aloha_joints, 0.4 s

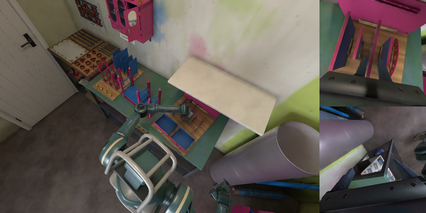R joints -48 52 44 135 59 -76 -54, 305 -420 88, 42 0 -91, -85 34 -39, 110. L joints 86 12 -88 68 63 -70 -128, 642 21 154, 48 -7 -87, -14 -99 0, 29. Torso joints 411. Base. Camera 10 -93 1234, 43 27 -86, 58 -82 3
[1.494, 0.207, -1.543, 1.184, 1.103, -1.222, -2.228, 0.26, -0.844, 0.916, 0.764, 2.359, 1.030, -1.321, -0.942, 1.00, 0.411, 0.000, 0.000, 0.000]

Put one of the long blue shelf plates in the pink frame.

[1.483, 0.198, -1.547, 1.164, 1.094, -1.204, -2.233, 0.26, -0.844, 0.916, 0.764, 2.359, 1.030, -1.320, -0.942, 1.00, 0.411, 0.000, 0.000, 0.000]
